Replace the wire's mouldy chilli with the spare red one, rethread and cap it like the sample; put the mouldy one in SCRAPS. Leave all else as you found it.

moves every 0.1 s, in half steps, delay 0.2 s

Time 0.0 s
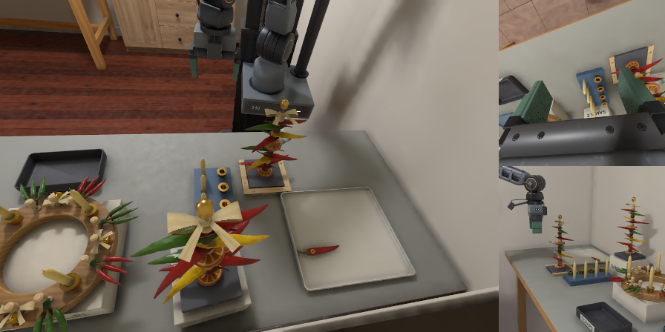C552 R487587390500600501600500502094e529520461

hold
R500498500502496500500
R502496498504492501500
R505492497505484503500
R507488495509476504500
R509484496511468505500
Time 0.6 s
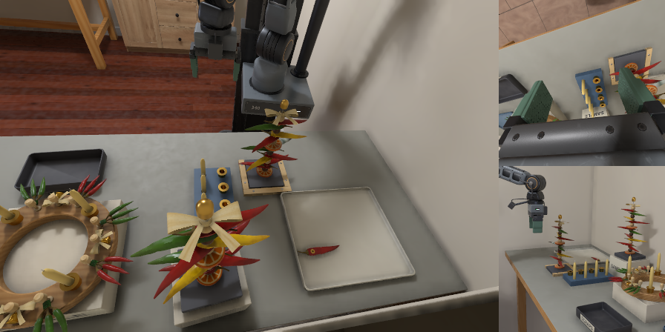C552 R487586390499600503600501508094e529520460

R510484494513466507500
R510484494513466507500
R510484494513466507500
R508484493513466507500
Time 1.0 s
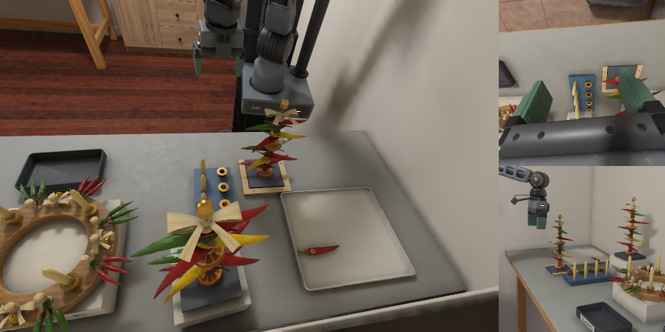C552 R489583388493599511595503532094e529521458

R508484493510466508500
R508482493510466508500
R510482494510466508500
R508484493512466509500
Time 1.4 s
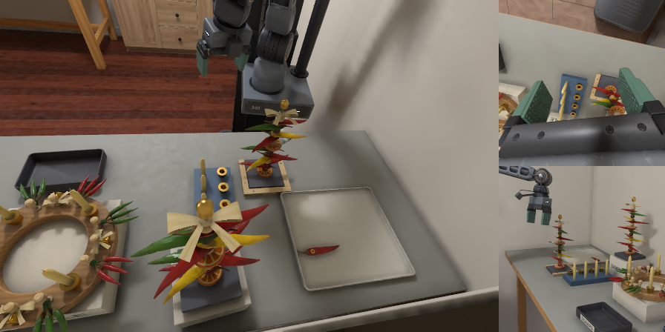C552 R491579387484597517583505556094e530521457

R508482493510466510500
R508482493510466510500
R508482493510466510500
R506484491510466510500
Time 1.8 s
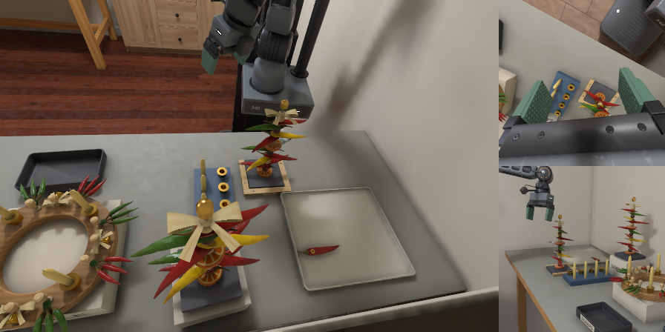C552 R493575386472594519566505575094e531521457

R508484492510466510500
R508482492508466510500
R508482490508466510500
R508484492508466512500
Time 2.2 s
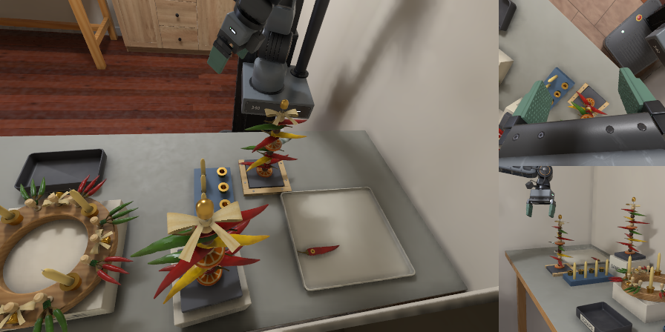C552 R494572384461590517544503590094e533520458

R508484492508468512500
R506486493506474510500
R504490493505482507500
R501494496501490504500
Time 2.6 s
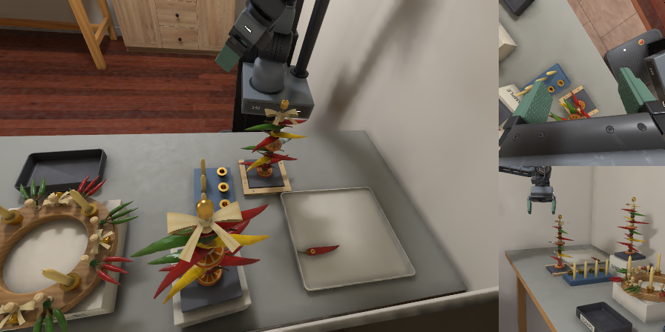C552 R496568382450586511522500597094e534520460

hold
hold
hold
B502500501
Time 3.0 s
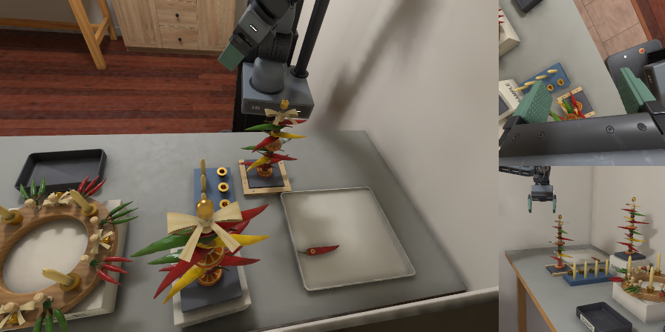C552 R496567381448585509518500598094e534520461

B511500509
B526500521
R503502495 B538501532
B542501535
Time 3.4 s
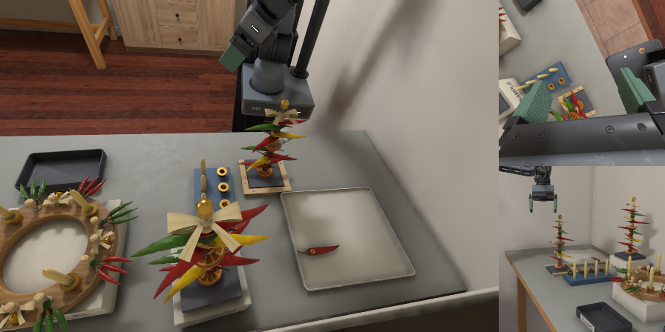C552 R498567376448585508516501599094e535520456

B534501529
B519500515
R497498503
R497498505
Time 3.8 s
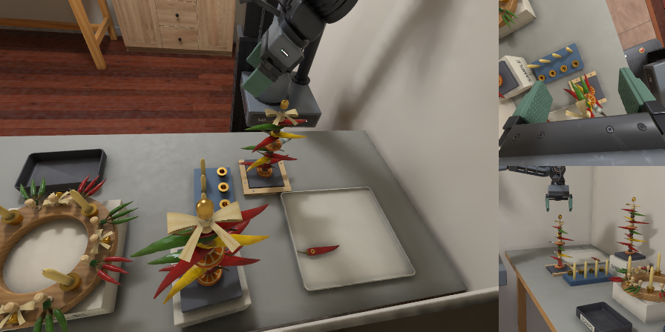C552 R509568358447585504507500600094e539520442

hold
hold
hold
R504498499500494502476
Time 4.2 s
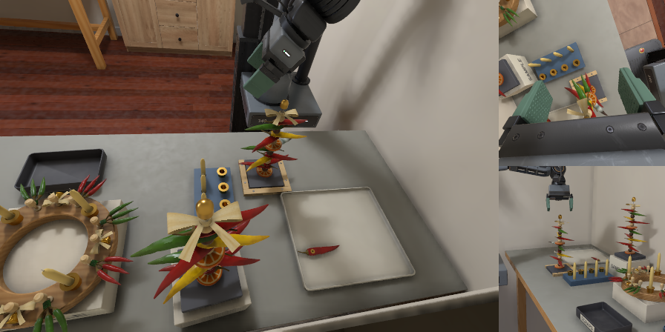C552 R508568359448585504508500600094e538520442

R509494496499488504500
R518490494499480506500
R525488491498472510500
R527486490495468511500
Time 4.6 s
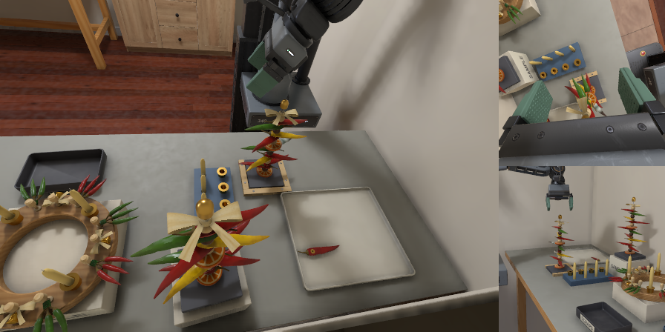C552 R510566358445584499499501600094e539520444

R529484490496466509500
R529484490498464510500
R529486488497464512500
R531486488495464511500
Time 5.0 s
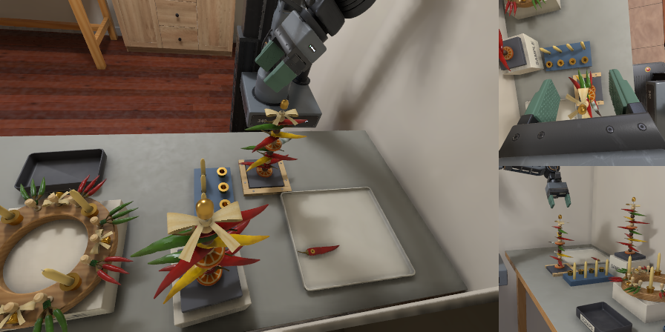C552 R516563356441579483474502597070e539519449

R531484490495466511500
R529484490497466512500
R527486490498468510500
R522490493498476508500
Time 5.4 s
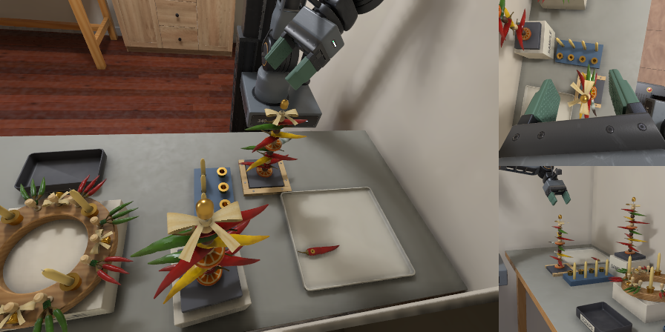C552 R523560354441573465450501587070e539519455

R515494495499484504500
hold
hold
hold
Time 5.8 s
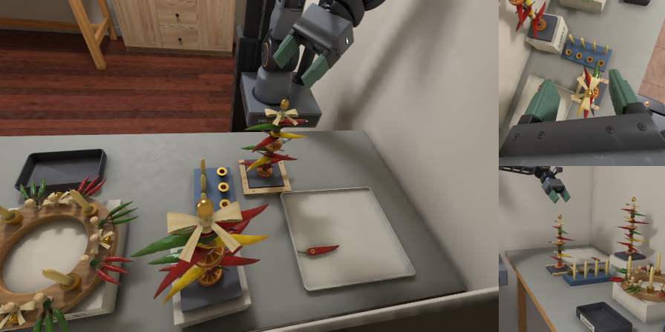C552 R526559353444571457439500579070e538519457

R498516502498500500464
R498538502
R498564502
R498582502
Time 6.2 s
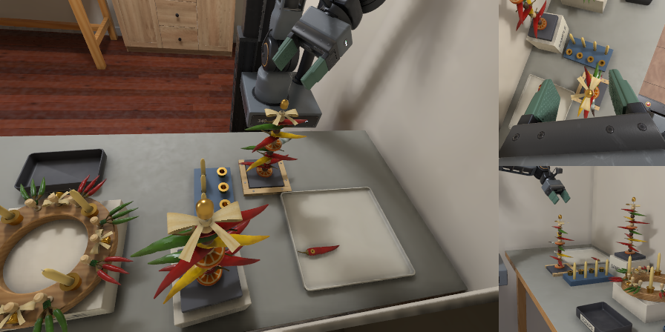C552 R526562353444570457439500579064e538519458

R500572502
R500550502
R500526500
hold
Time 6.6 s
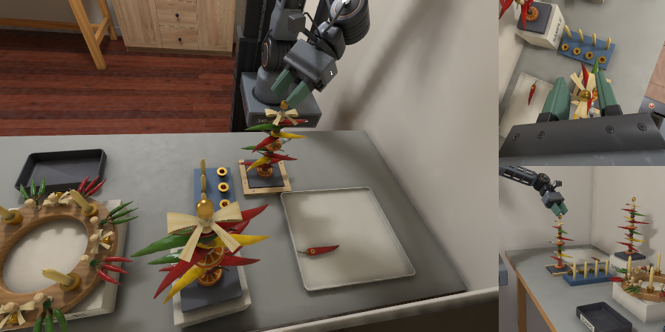C552 R526577353444570457439500579034e539519455

hold
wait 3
R502498502500500500474
hold
R500500500
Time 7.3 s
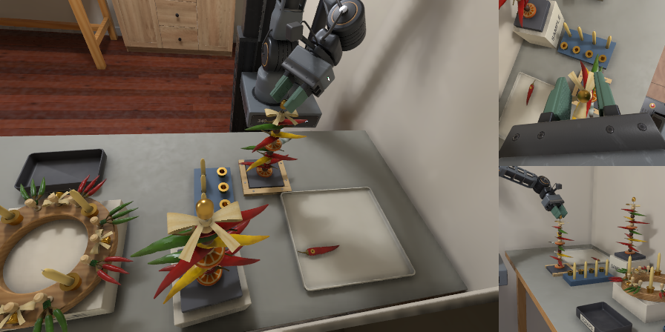C552 R526578353444571457439500579034e539519455

hold
hold
hold
hold
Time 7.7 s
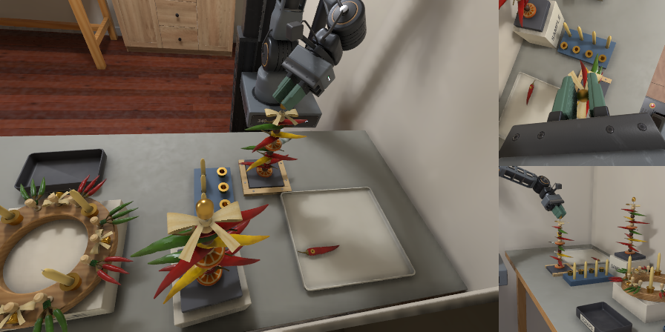C552 R526578353444571457439500579017e539519455

hold
R500498502500510500500
R498496502500520500500
R500494502500524500500
R500494502500524500500
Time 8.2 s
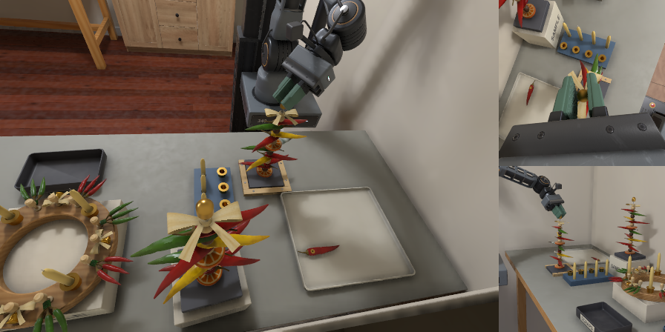C552 R526578354442571459443500582017e539519453

R499496504500524500500
R498500502500524500500
R500498502500524500500
R500498502500522500500
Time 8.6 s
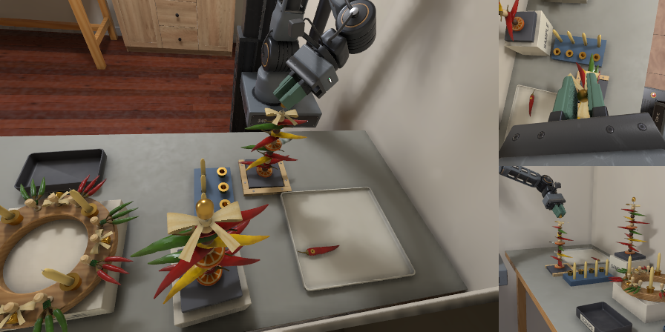C552 R525577354436570470458500591017e540519448

R500498502500514500500
R500500500
hold
hold
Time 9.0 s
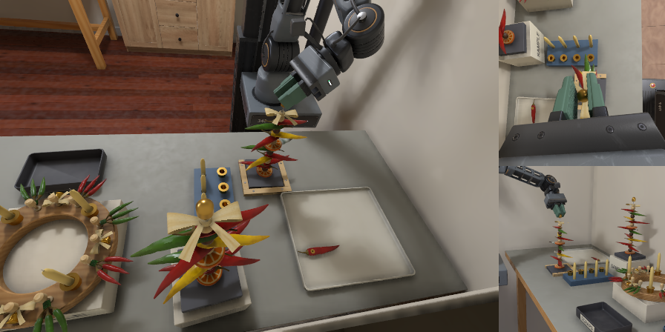C552 R525576354432570479470500595017e541520445

R500482500
R505464503
R530452515500498500500
R559454529500496500500
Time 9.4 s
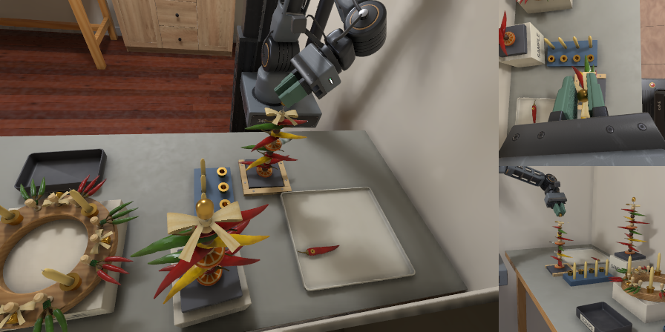C552 R526573355432570478470501595017e541520446

R583472541500496500500
R592498547502496500500
R583538541502494498500
R566574533500494498500
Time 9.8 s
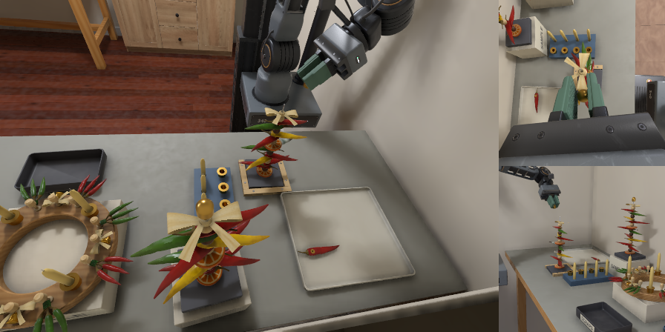C552 R542567362433570476467500594017e540519450

R548600523500494500500
R533610516502494500500
R521612509502494498500
R513612505500496498500
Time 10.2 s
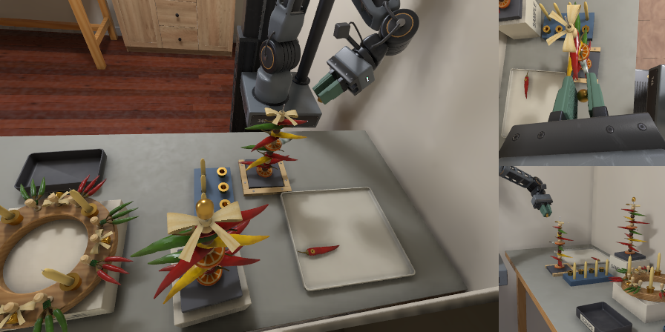C552 R553585368434570473463500593017e543520447

R510614502500496498500
R506614501500494500500
R502614500500494500500
R502614500
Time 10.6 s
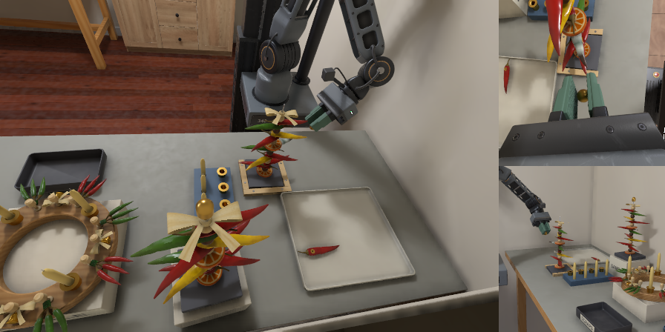C552 R555610368435570471460500592017e550522437

R500612500500496498500
R500608500500494498500
R500594500
R500574500500496500500
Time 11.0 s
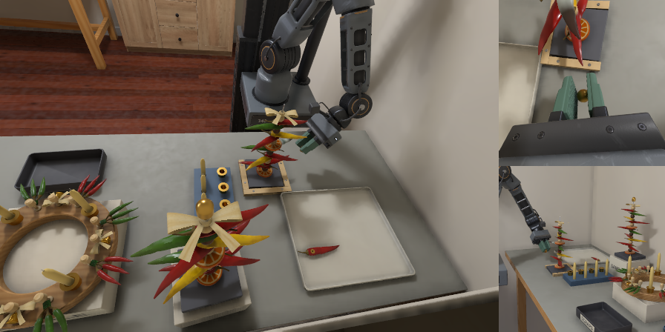C552 R555634369436571469457500590017e560528423

R500546500
R500524500500498500517
hold
R500502500
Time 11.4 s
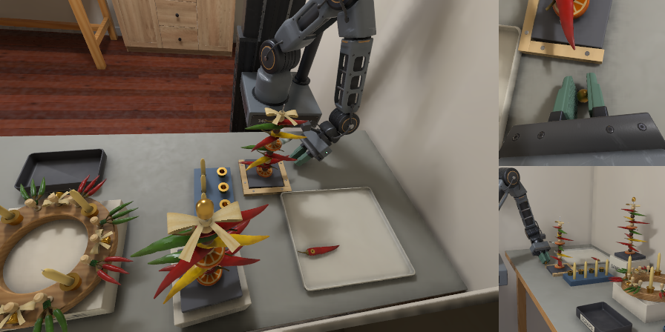C552 R555645369437570468455500589017e565534415

hold
hold
hold
hold
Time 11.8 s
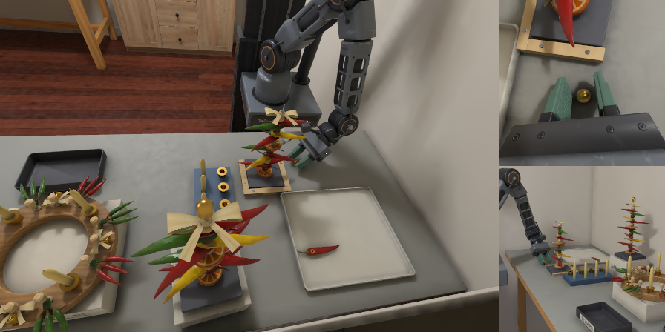C552 R555646369437571468455500589034e565534415

hold
R500484500500502500500
R500464500500504500500
R500436500500506500500
R500412502500508500500
R500396502500508500500
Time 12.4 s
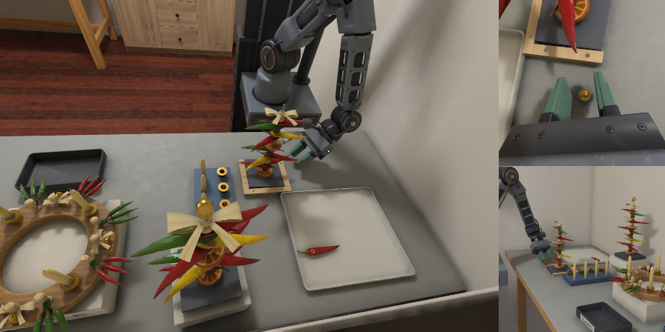C552 R555638369436571470457500590034e562530420

R498392502500508500500
R498392500500510500500
R500392502500510500500
R500392502500510500500
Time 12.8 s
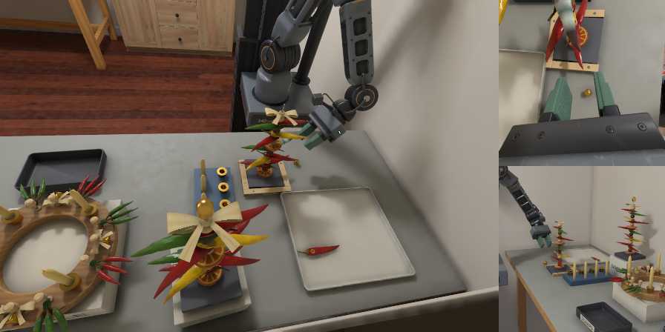C552 R555616369435571474463500593034e552523434

R498390502500510502500
R498392500500510502500
R494394499500510502492
R474402488500510500500
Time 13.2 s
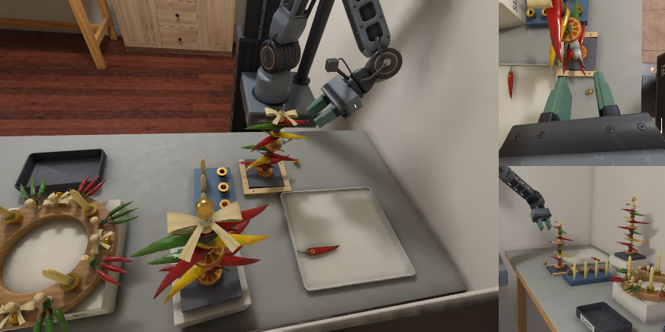C552 R555593369433571478470500595034e546520443

R452414477500510500500
R428440464500510502500
R413464456500510502500
R408478453500508502500
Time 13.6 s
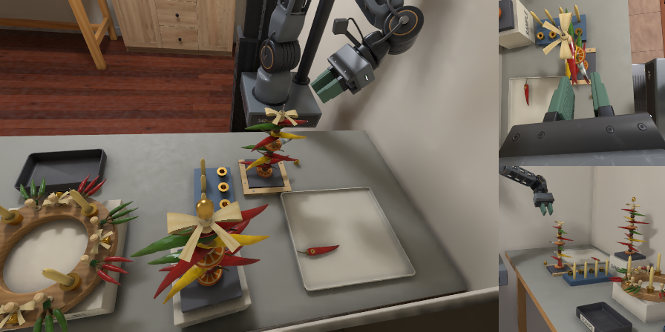C552 R545575365432571483477500597026e542520447

R413484456500508502500
R434490467
R456494478500502502500
R478496489
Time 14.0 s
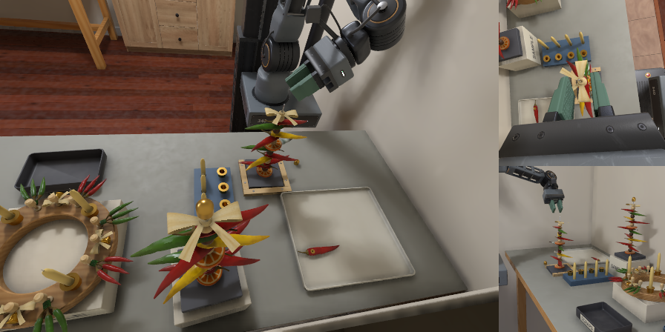C552 R528571356431571487482500598026e542520443

hold
hold
hold
R500512500500502500500
R502524500500504500500
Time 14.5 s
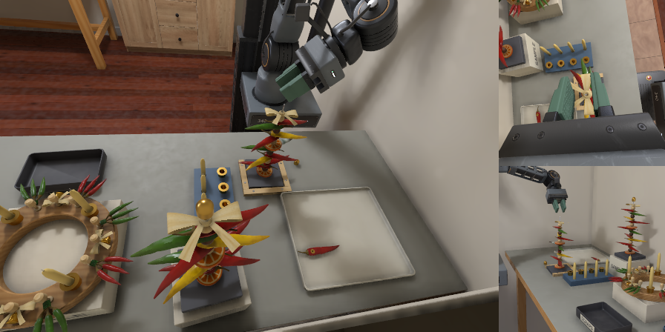C552 R525571355430571487482500598026e541520443

R502542498500506500500
R500552498500508500500
R500546500
R500530500
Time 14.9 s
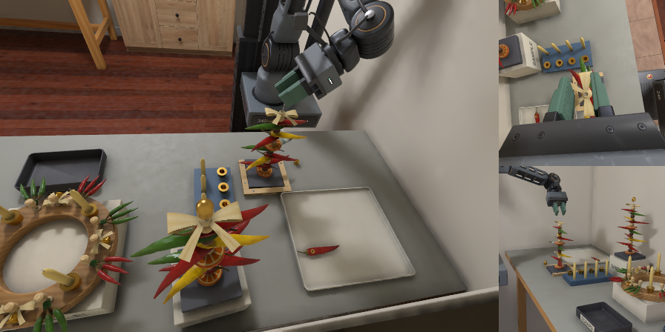C552 R525577355430571490486500599026e542521439

R500514502
hold
R500500500
R500500500500500500485
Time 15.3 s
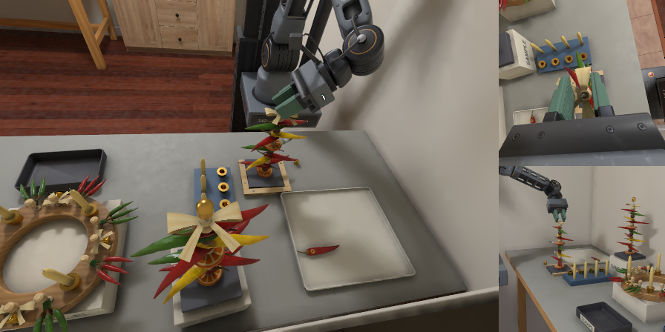C552 R525583355430570491487500599026e542521438

hold
hold
hold
hold
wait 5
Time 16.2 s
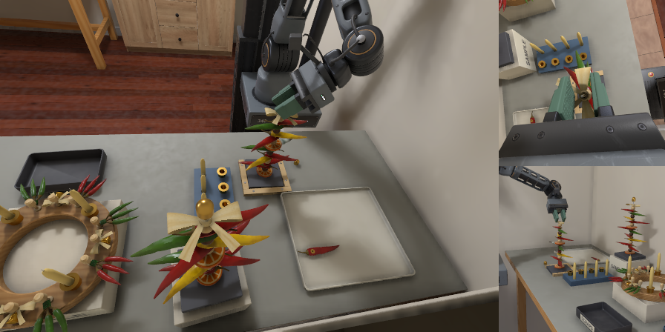C552 R525583355430570491487500599016e542521438

hold
hold
R500484500
R500464500
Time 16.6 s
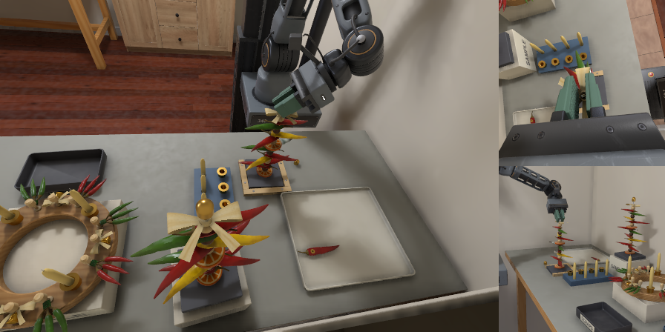C552 R525583355430570491487500599013e542521438

R504438501
R514426501500502500500
R548444505500504500500
R583478506500508500500
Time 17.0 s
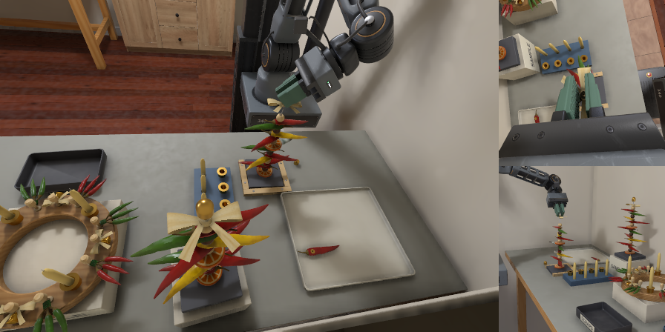C552 R527571355430570491488500599012e542520440

R603506506500508500500
R605522507500510500500
R599542507500510500500
R587562507500510498500
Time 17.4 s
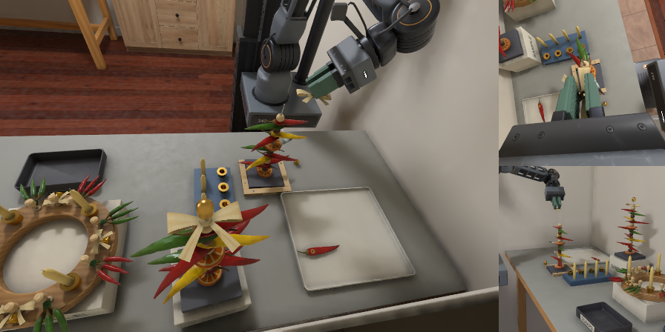C552 R546570357429570495494500600011e547522435

R558584507500510498500
R530602505500510500500
R512612501500510500500
R504614501500510498500
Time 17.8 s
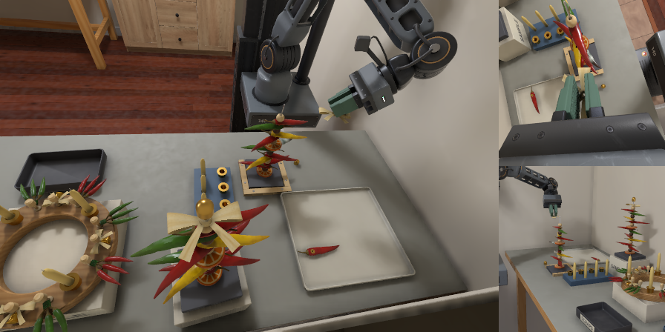C552 R559586358429570500501501600011e554525428

R500612502500510498500
R500610502500508500500
R502610500500508500500
R500610500500508498500
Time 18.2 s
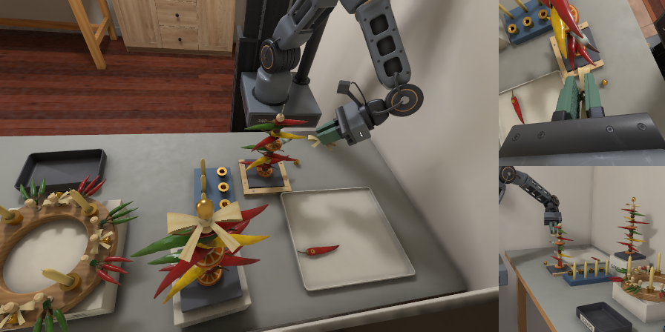C552 R560610358429570505508500600011e559530418

R500610500500508498500
R500606500500508500500
R502590500500506500500
R500570500500506498500
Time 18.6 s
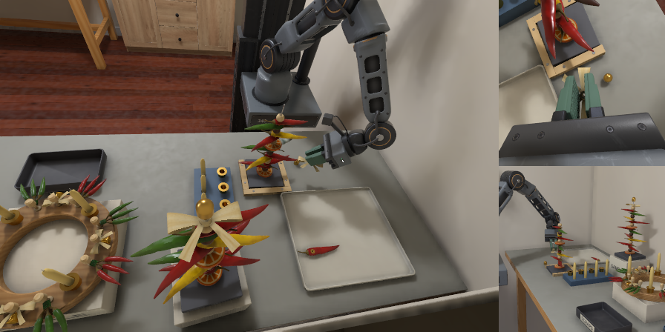C552 R560634358430570510514500599011e565540407

R500544502
R500524500498500500515
hold
hold
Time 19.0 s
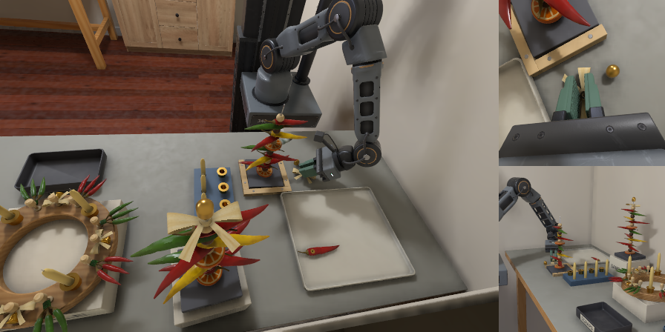C552 R560645358430571512517500599011e567546402

R500500500
hold
hold
hold
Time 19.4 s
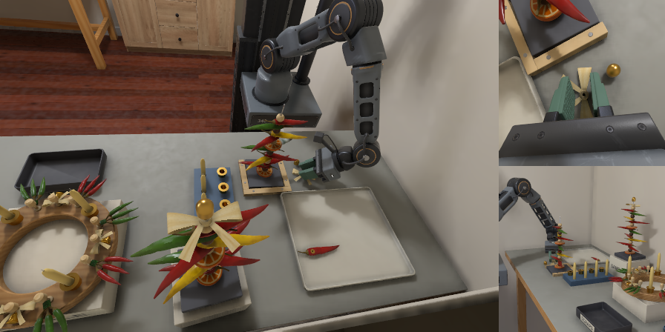C552 R560645358430571511516501599026e567546402

hold
R500484500500498500500
R500464500500496500500
R498434500500492500500
R498410498500488500500
